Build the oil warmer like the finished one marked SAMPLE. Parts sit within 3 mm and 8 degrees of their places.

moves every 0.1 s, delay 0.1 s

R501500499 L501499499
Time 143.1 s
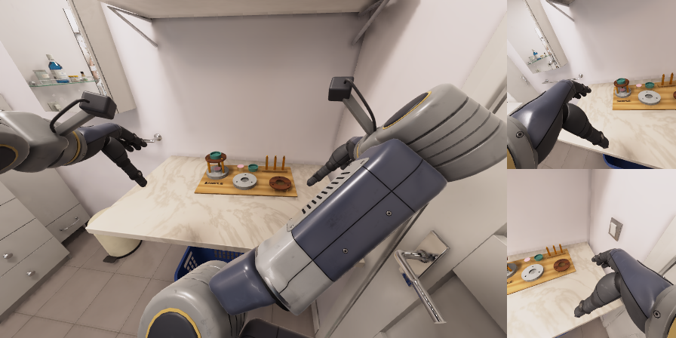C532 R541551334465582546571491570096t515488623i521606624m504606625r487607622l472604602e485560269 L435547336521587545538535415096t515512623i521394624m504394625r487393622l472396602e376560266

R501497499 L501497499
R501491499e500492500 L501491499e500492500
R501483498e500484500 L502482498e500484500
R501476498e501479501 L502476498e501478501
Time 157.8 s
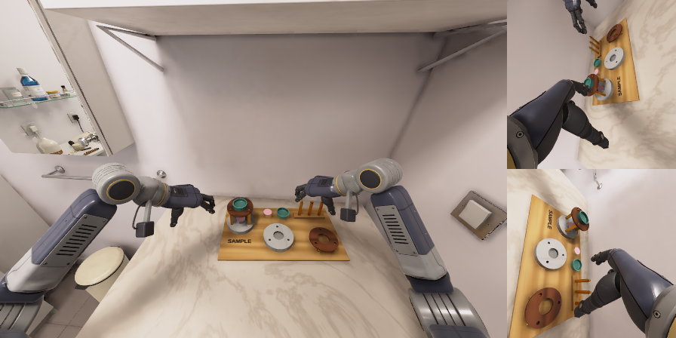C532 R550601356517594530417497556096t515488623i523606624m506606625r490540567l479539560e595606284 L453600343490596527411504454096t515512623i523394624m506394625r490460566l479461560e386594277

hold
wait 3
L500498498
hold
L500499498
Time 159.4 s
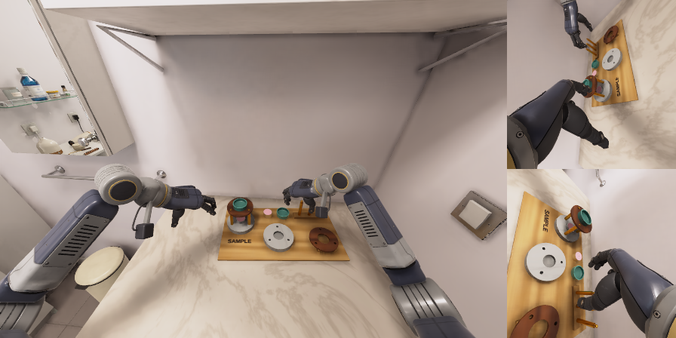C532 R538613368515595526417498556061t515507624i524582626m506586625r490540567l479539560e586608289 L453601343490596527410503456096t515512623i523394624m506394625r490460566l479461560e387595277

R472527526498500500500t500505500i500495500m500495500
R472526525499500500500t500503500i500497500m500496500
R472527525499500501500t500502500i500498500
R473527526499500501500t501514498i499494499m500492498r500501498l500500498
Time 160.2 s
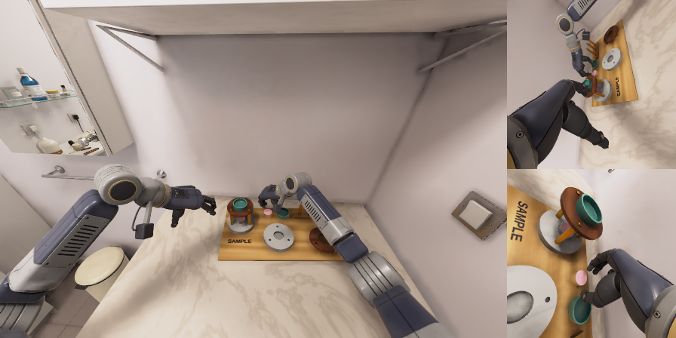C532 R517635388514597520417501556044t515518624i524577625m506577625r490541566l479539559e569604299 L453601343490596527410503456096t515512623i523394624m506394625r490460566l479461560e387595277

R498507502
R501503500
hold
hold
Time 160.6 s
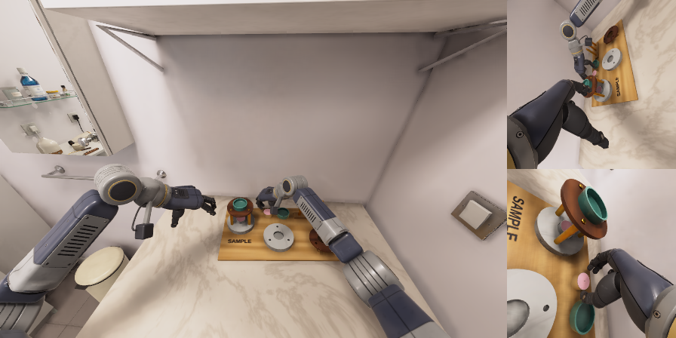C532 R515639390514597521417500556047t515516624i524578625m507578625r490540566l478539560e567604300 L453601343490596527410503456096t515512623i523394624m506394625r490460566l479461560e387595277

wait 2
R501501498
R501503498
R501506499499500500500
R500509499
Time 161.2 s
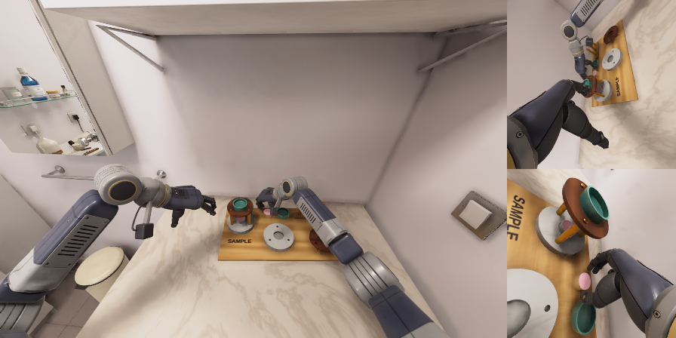C532 R515640390514597521417500556047t515516624i524578625m507578625r490540566l478539560e567605299 L453601343490596527410503456096t515512623i523394624m506394625r490460566l479461560e387595277

R500507499
R501504498
R501501498
hold
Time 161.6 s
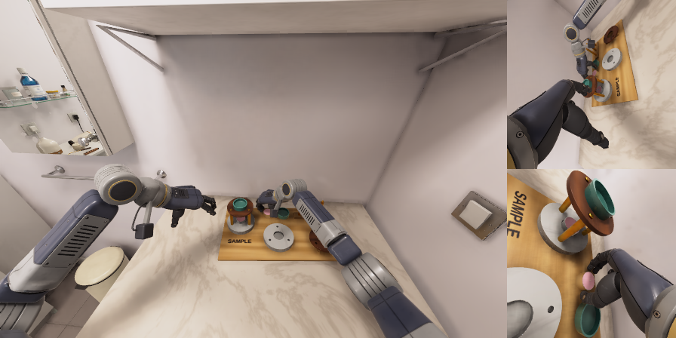C532 R515643389514597520417500556047t515516624i524578625m507578625r490540566l478539560e566606299 L453601343490596527410503456096t515512623i523394624m506394625r490460566l479461560e387595277

Rt500505500i500496500m500496500
Rt500506500i500495500m500495500
Ri500495500
Rt500504500i500495500m500495500
Rt500504500i500495500m500495500
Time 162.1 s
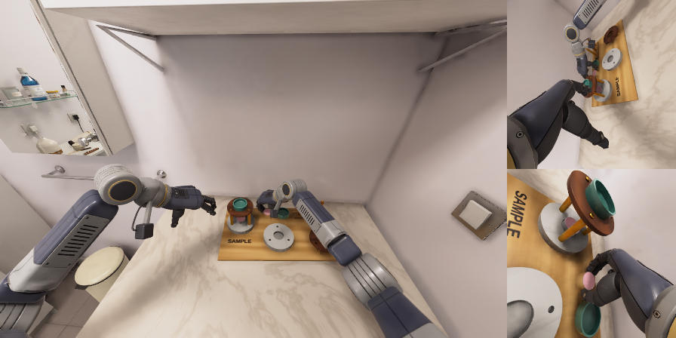C532 R515643389514597520417500556036t515522624i524573625m507573625r490540566l478539560e566606299 L453601343490596527410503456096t515512623i523394624m506394625r490460566l479461560e387595277

Rt500501500i500495500m500495500
Rt500502500i500499500m499500500
Rt500505499i500499500m499500500r500500498l501500498
Ri500499499r500500497
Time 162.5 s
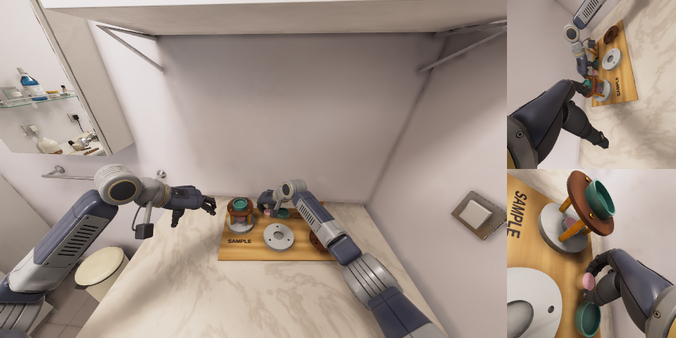C532 R515643389514597520417500556034t515522625i524571626m506571625r490540566l479539559e566606299 L453601343490596527410503456096t515512623i523394624m506394625r490460566l479461560e387595277

R501496499t501507499i500497499m500497499l501500497
R501492496r500500497
R504486488t500505499l500501498
R507483478r500501498
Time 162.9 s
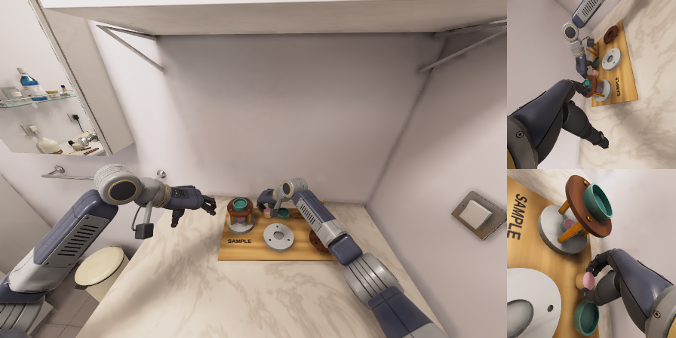C532 R516640388514597520417500555033t515523625i524571625m506571625r490540563l479539557e566606299 L453601343490596527410503456096t515512623i523394624m506394625r490460566l479461560e387595277

R510483466i499496499l500501499
R513486457e523518479
R514491453e522520475
R514496454e516521473
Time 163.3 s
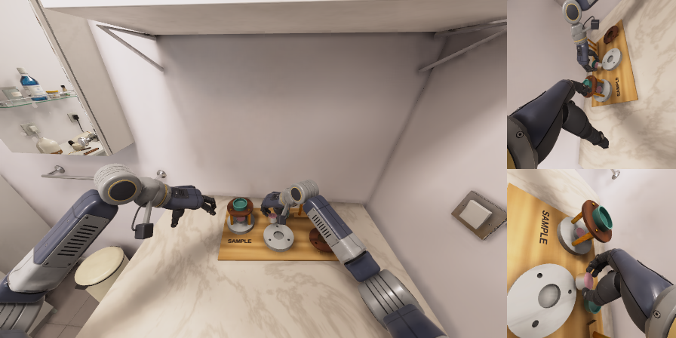C532 R521633371514597521417500556031t514523624i524571625m506569625r490541561l479540555e576614289 L453600343490596527410503456096t515512623i523394624m506394625r490460566l479461560e387594277

R511502462e510518475
R507507474
R503508486t502505499r500500499
R502507495
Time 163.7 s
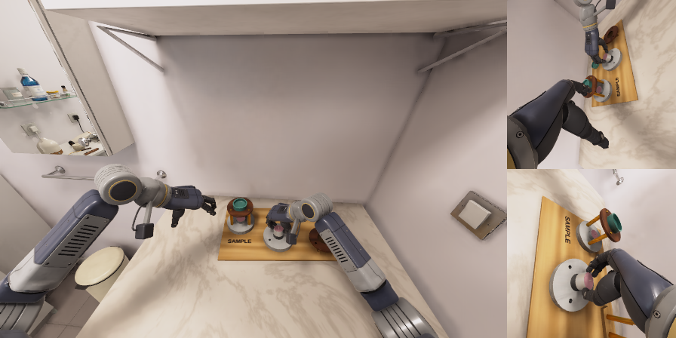C532 R524635360513597520417500556031t514523624i524571625m506569625r490541561l479540555e579620282 L453601343490596527410503456096t515512623i523394624m506394625r490460566l479461560e387595278

hold
R501501499
hold
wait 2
R500499498502500500500
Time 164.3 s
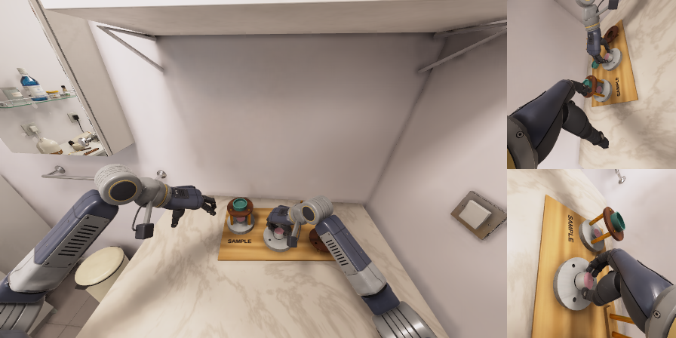C532 R524637359514597520417500556031t516524624i524571625m506569625r490541561l479540555e579621280 L453601343490596527410503456096t515512623i523394624m506394625r490460566l479461560e387595277

R500499498505500500500
R500500497508500500500
R501500497510500500500
R500499497509500500500
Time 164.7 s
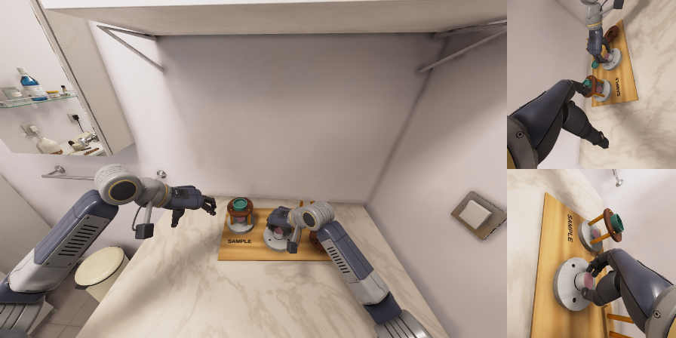C532 R524637359514595528417496555031t516524624i524571625m506569625r490541561l479540555e579623277 L453601343490596527410503456096t515512623i523394624m506394625r490460566l479461560e387595277

R500498498506500500500
R500499498503500500500
hold
hold
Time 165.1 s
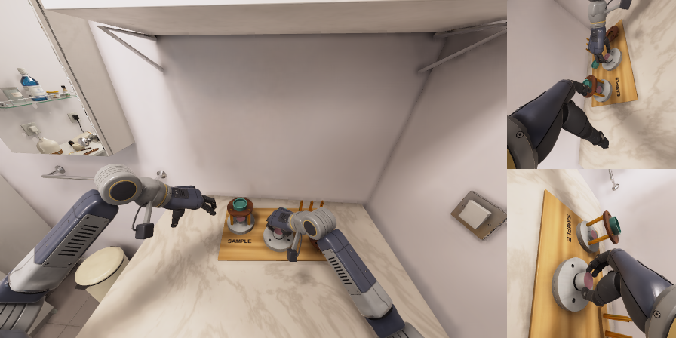C532 R524637359514593535417491555031t516524624i524571625m506569625r490541561l479540555e579627273 L453601343490596527410503456096t515512623i523394624m506394625r490460566l479461560e387595277

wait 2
R501500499502500501500
R501501499503500501500
R500502498
R500503498502500500500
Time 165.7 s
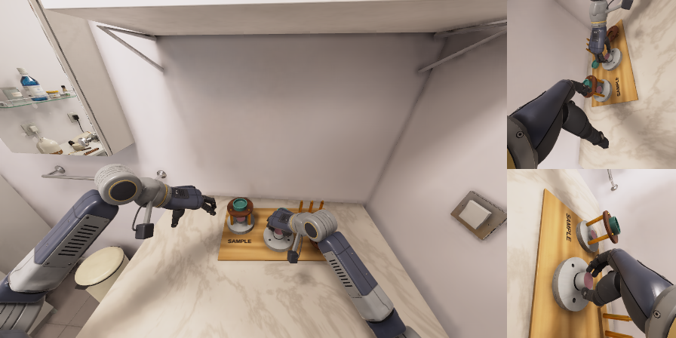C532 R524637359513592537417490555031t516524624i524571625m506569625r490541561l479540555e578628271 L453601343490596527410503456096t515512623i523394624m506394625r490460566l479461560e387595277

R501506499
R501507499
R501506499t500504499
R500504499
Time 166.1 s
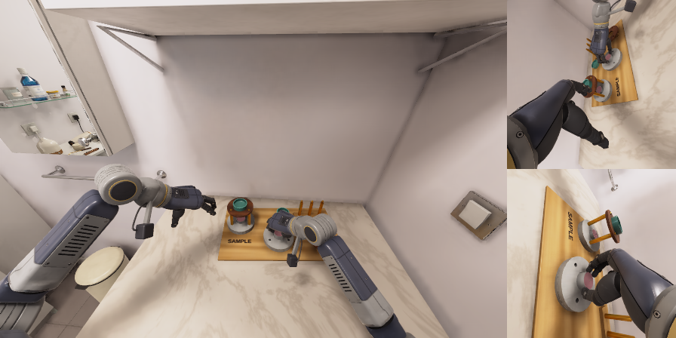C532 R524639359513591539417489555031t516524624i524571625m506569625r490541561l479540555e578629269 L453601343490596527410503456096t515512623i523394624m506394625r490460566l479461560e387595277

R500502499
hold
hold
hold
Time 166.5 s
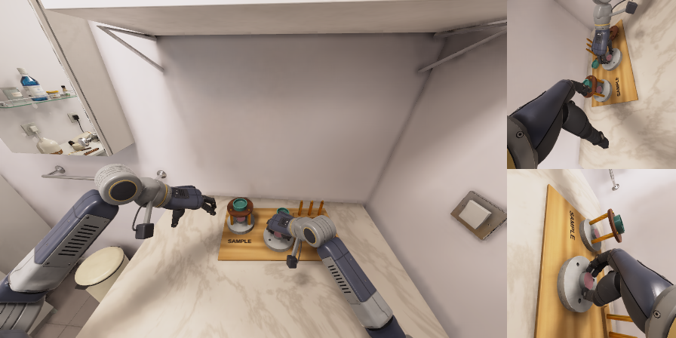C532 R524641359513591539417489555032t515523624i524571625m506569625r490541561l479540555e577629268 L453601343490596527410503456096t515512623i523394624m506394625r490460566l479461560e387595277

hold
Rt500502500i500498500
Rt501500500i500499500
Rt500498500i500502500m500502500
Rt500497500i500503500m500503500
Rt500496500i500504500m500505500
Rt500495500i500505500m500507500r500500501l500500501
Rt500495500r500500502l500500502
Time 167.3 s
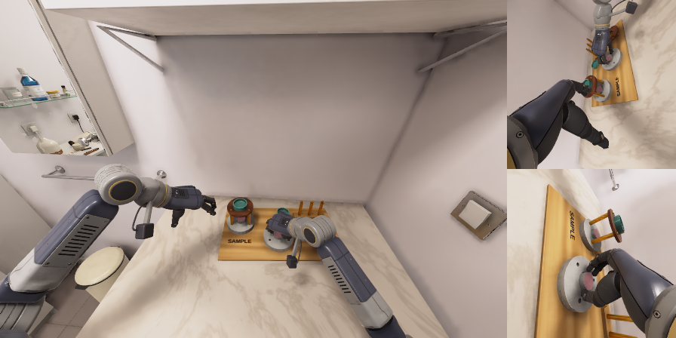C532 R524641359513591539417489555039t515520624i524575625m506573625r490541561l479540555e577629268 L453601343490596527410503456096t515512623i523394624m506394625r490460566l479461560e387595277

Rt500495500m500504501r500500503
Rl500500502
Rt500497500r500500502
R501498499r500500502
R502494500t501498501l500499501
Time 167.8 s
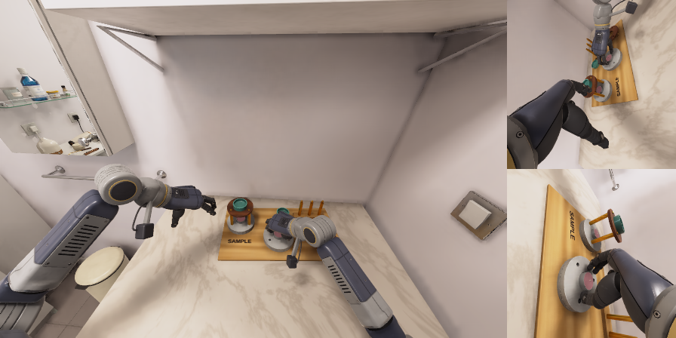C532 R524641359513591539417489555047t515515624i524578625m506578626r490541564l478540558e577629268 L453601343490596527410503456096t515512623i523394624m506394625r490460566l479461560e387595277

R505488504t501500501
R512483511499500500500t500502500r500499501
R520479520497500499500t500509500i500491500m500491500l501499501
R526477528497500498500t500512500i500488500m500488500
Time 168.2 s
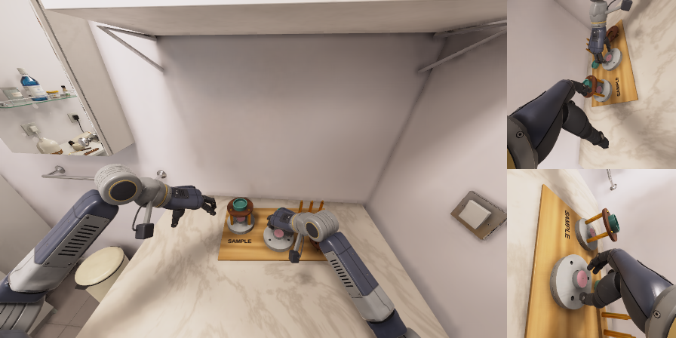C532 R528635362514592538417490555047t515515625i524577625m506578626r490540566l478539559e581624275 L453601343490596527410503456096t515512623i523394624m506394625r490460566l479461560e387595278

R529477531497500498500t500512500m500492500
R531477532496500498500t500505500m500495500
R531476531496500498500i499499500m500499500
R530477531497500498500t500503499i499497500m500496499r500501499l500501499
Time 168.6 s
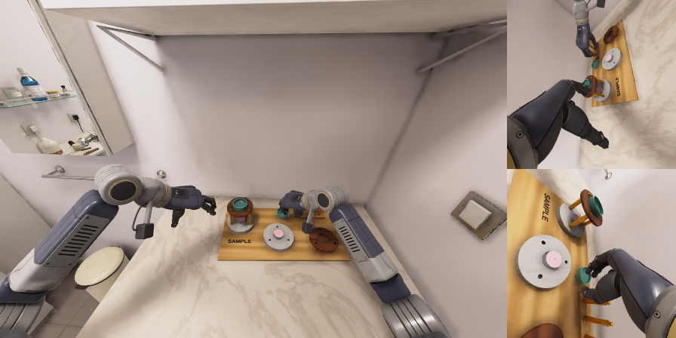C532 R539627374516593533417495555025t515526625i524566625m506567626r490540566l479539560e584615284 L453601343490596527410503456096t515512623i523394624m506394625r490460566l479461560e387595277

R526481527498500499500t500502500i500499500m500499500r500501500l500501500e505470521
R520488521498500499500
R514496513l500500501
R507502505i500501500
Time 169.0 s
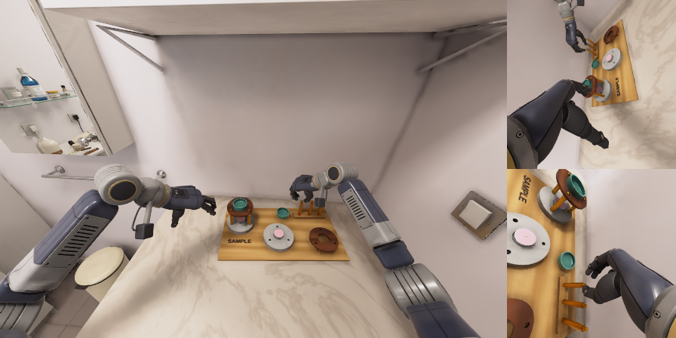C532 R550619387518594528417500555022t515528625i524565625m506565626r490541566l479540559e586601294 L453601343490596527410503456096t515512623i523394624m506394625r490460566l479461560e386595277

R502503501r500499500
hold
hold
hold
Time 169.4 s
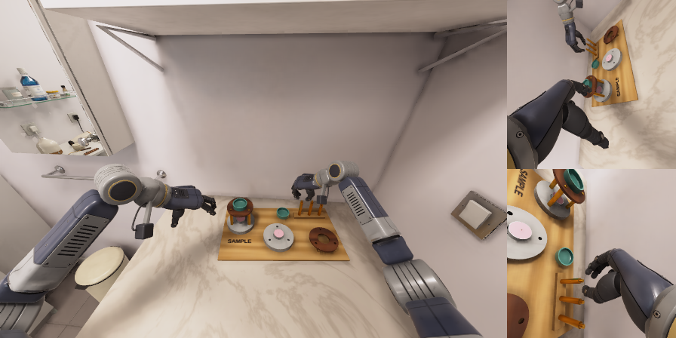C532 R551620388518594528417500555022t515528625i524565625m506565626r490540566l479539560e586601294 L453601343490596527410503456096t515512623i523394624m506394625r490460566l479461560e387595277

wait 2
R500502498
R500505498499501500500
R501512499
R501517499
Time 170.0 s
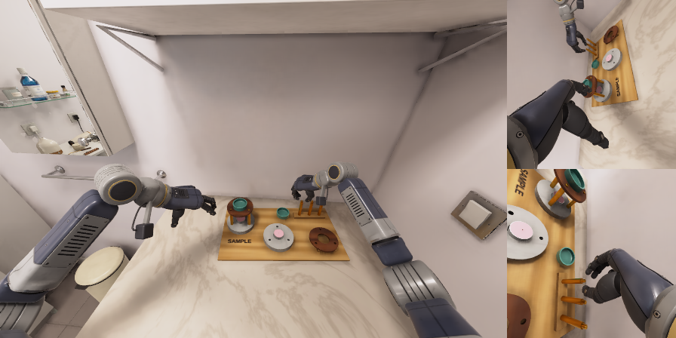C532 R551623388519594527417500556022t515528625i524565625m506565626r490540566l479539560e585603293 L453601343490596527410503456096t515512623i523394624m506394625r490460566l479461560e387595277

R500519499500500499500
R500518499
R500513499
R500507498
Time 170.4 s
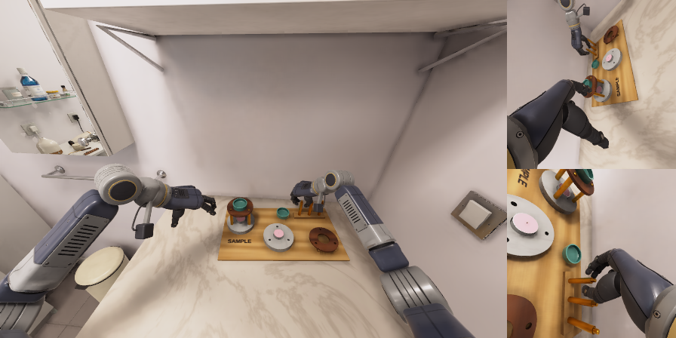C532 R551630388519594527417501556022t515528625i524565625m506565626r490540566l479539560e584605292 L453601343490596527410503456096t515512623i523394624m506394625r490460566l479461560e386595277

hold
R501500499
Rt500505500i500496500m500495500
Rt500506500i500495500m500494500
Rt500506500i500495500m500494500
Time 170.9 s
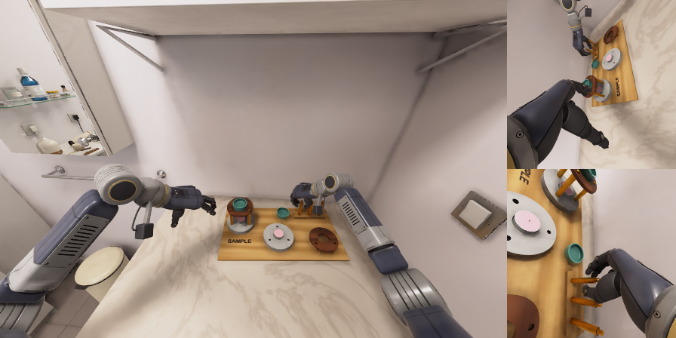C532 R552631388519594527417501556018t515530625i524564626m506563626r490540566l479539560e584606291 L453601343490596527410503456096t515512623i523394624m506394625r490460566l479461560e386595277

Rt500506500i500495500m500494500
Rt500505500i500495500m500494500
Rt500505500i500494500m500494500
Rt500501499m500500499
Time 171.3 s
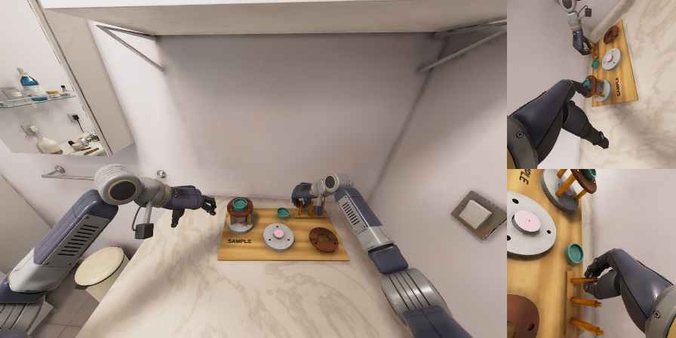C532 R552631388519594527417501556007t515535625i524558626m506557626r490540566l479539560e584606291 L453601343490596527410503456096t515512623i523394624m506394625r490460566l479461560e387595277

R500499499t500505498i499499499m500498498r500500499l500500499
Rr500501498l500500498
R500497499m500497499
R500494499r500501498l501500498
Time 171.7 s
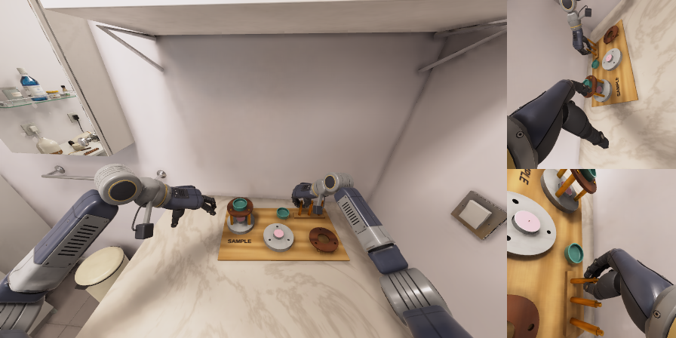C532 R551631388519594527417501556006t515536625i524558626m506557626r490540565l478539559e584606292 L453601343490596527410503456096t515512623i523394624m506394625r490460566l479461560e387595277

R500490499
R500487498
R498485497
R494486495
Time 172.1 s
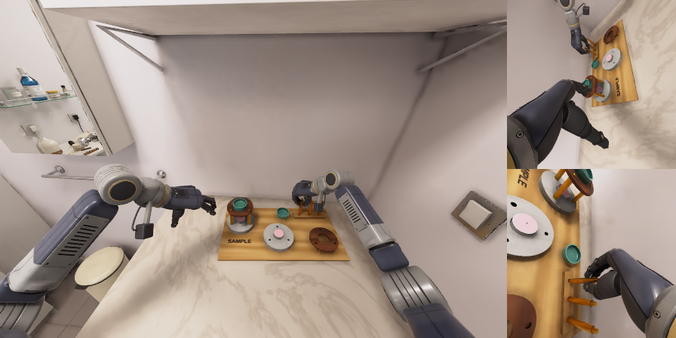C532 R551627388519594527417501556006t515536625i523558625m506557626r490541563l479539557e585605292 L453601343490596527410503456096t515512623i523394624m506394625r490460566l479461560e386595277

R484489488500500501500
R475492481499500501500
R467495476e496506498
R463496474499500501500e495506498
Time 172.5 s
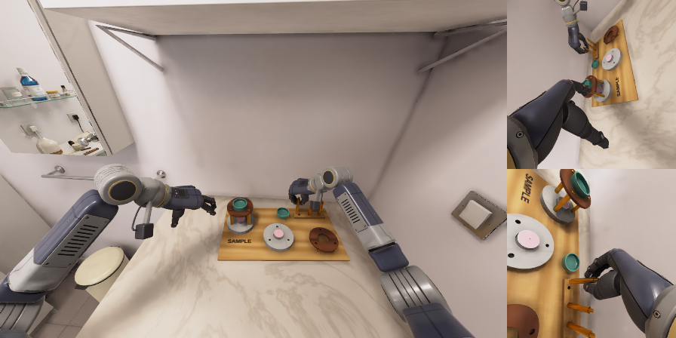C532 R545623383519595527417500556006t515536625i523558625m506557626r490541563l479539557e584605292 L453601343490596527410503456096t515512623i523394624m506394625r490460566l479461560e386595277

R463497474498500501500
R465498475498500501500
R472502481499500501500
R482505487499500501500
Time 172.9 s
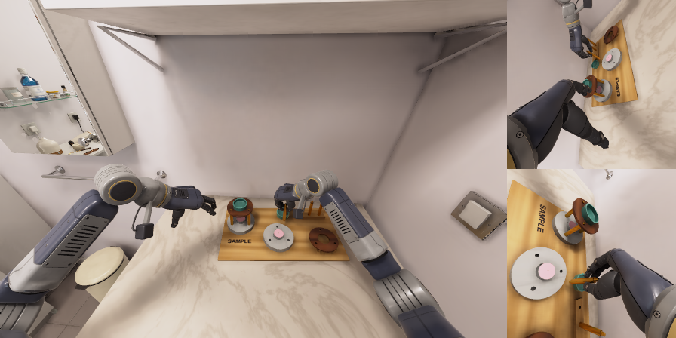C532 R527622372517595525417501556006t515536625i523558625m506557626r490541563l479539557e580610291 L453601343490596527410503456096t515512623i523394624m506394625r490460566l479461560e387595277

R492506493
R498505497
hold
R501501499
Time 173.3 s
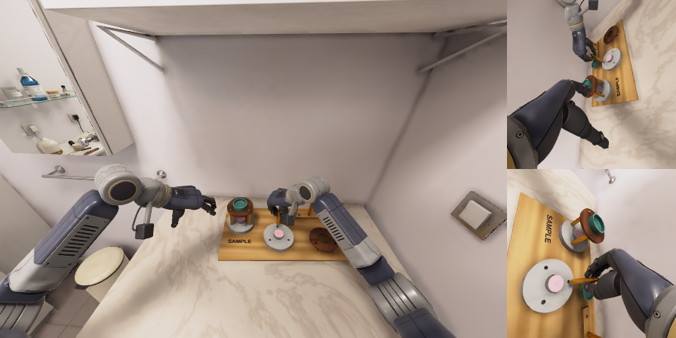C532 R524625369517596524417501556006t515536625i523558625m506557626r490541563l479539557e579611290 L453601343490596527410503456096t515512623i523394624m506394625r490460566l479461560e387595277

hold
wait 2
R500499499
R500500500500500499500
R499502500499500499500
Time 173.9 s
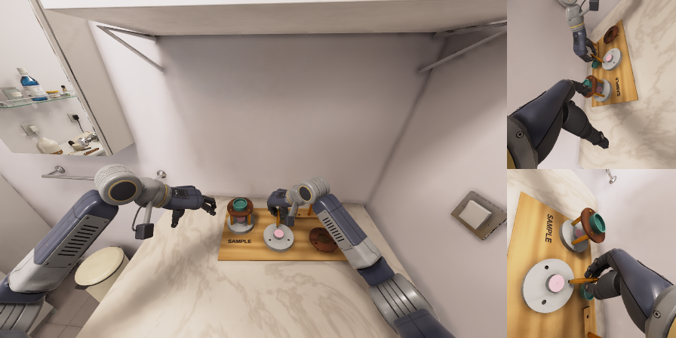C532 R524625369517596524417501556006t515536625i523558625m506557626r490541563l479539557e579611290 L453601343490596527410503456096t515512623i523394624m506394625r490460566l479461560e387595277

R500504500
R501505499500500500500
R501506499
R501505498501500501500
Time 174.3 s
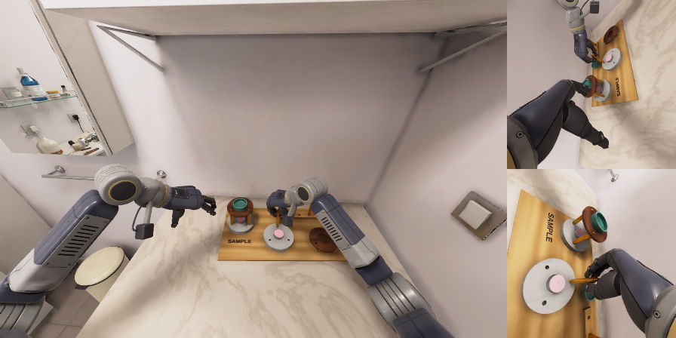C532 R524627370518596523417502556006t515536625i523558625m506557626r490541563l479539557e579612290 L453601343490596527410503456096t515512623i523394624m506394625r490460566l479461560e387595277

R501504498
R501502499
hold
hold
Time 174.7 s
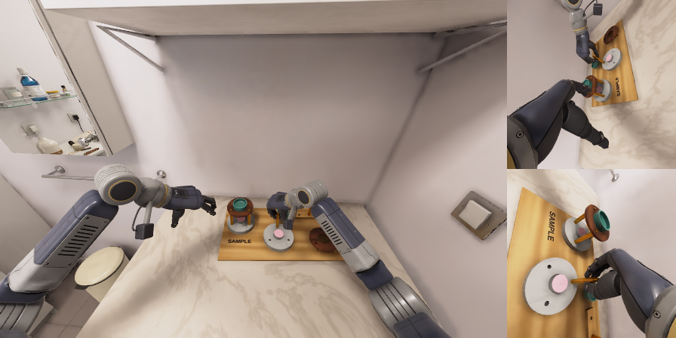C532 R524629370517596524417501556006t515536625i523558625m506557626r490541563l479539557e579613289 L453601343490596527410503456096t515512623i523394624m506394625r490460566l479461560e387595277

hold
hold
Rt500502500i500499500m500499500
Rt499500500i500499500m500499500
Rt500499500i500502500m500502500
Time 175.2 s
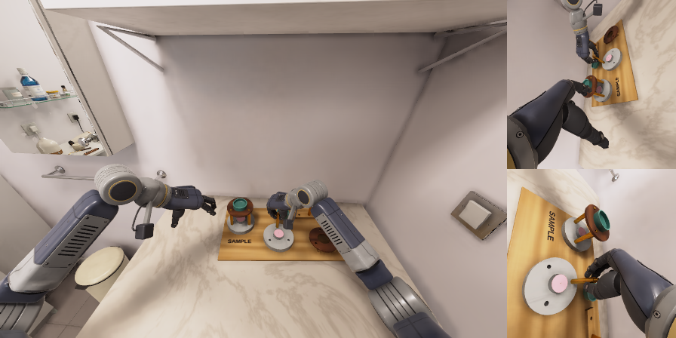C532 R524629370517596524417501556007t515535625i524558626m506557626r490541563l479539557e579613289 L453601343490596527410503456096t515512623i523394624m506394625r490460566l479461560e387595277

Rt500497500i500503500m500503500
R501500499t500496500i500505500m500504500
Rt500493500i500507500m500508500r500500501l500500501
Rt500495499i500505500m500506499r500500502
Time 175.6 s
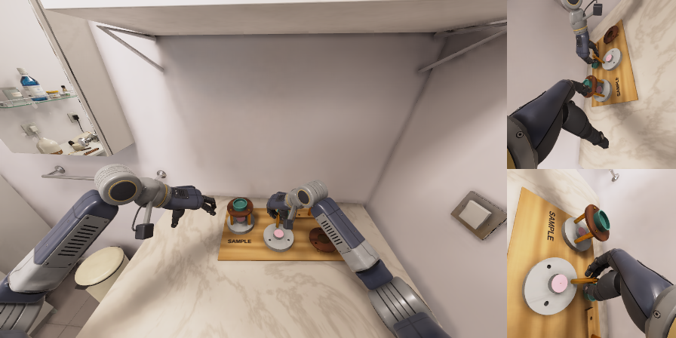C532 R524629370517596524417501556016t515531625i524563626m506562626r490541563l479539557e579613289 L453601343490596527410503456096t515512623i523394624m506394625r490460566l479461560e387595277

Rl500500502
hold
Rr500499501
R500497499
R500494499
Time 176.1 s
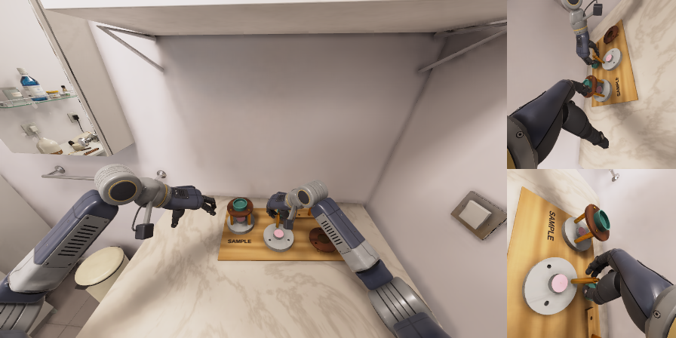C532 R524629370517596524417501556022t515528624i524566626m506566625r490541565l479539559e579613289 L453601343490596527410503456096t515512623i523394624m506394625r490460566l479461560e387595277

R501488499
R501481499
R506475501501500500500
R513472504
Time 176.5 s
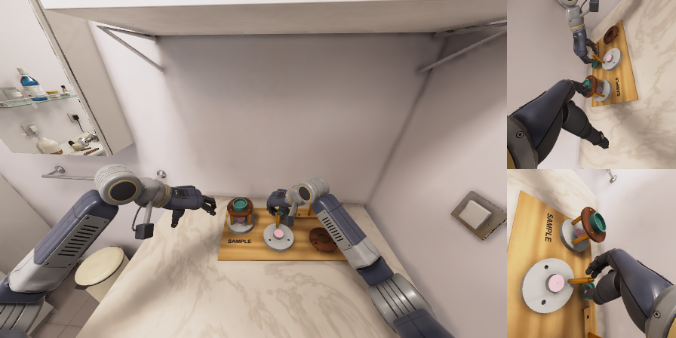C532 R524623370517596524417501556023t515528624i524566626m506566625r490540566l479539559e579609292 L453601343490596527410503456096t515512623i523394624m506394625r490460566l479461560e387595277

R524475510501500500500
R535482515501500500500e514484504
R543489518501500499500
R547495520501500499500
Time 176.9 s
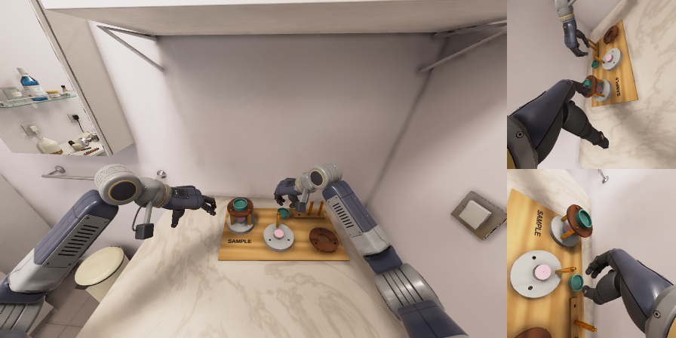C532 R534614374517595525417500556023t515528624i524566626m506566625r490540566l479539559e583605294 L453601343490596527410503456096t515512623i523394624m506394625r490460566l479461560e387595277

R547500521502500500500
R545504520502500500500
R540508517502500499500
R531513513
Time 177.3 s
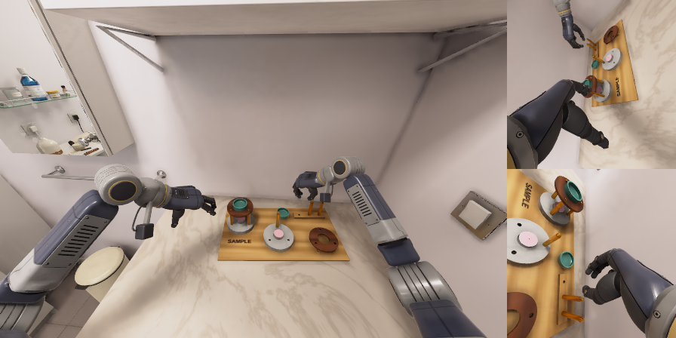C532 R553614384518595527417500556023t515528624i524566626m506566625r490540566l479539559e588601293 L453601343490596527410503456096t515512623i523394624m506394625r490460566l479461560e386595277

R519514508
R508510503
R502505499
R500502498
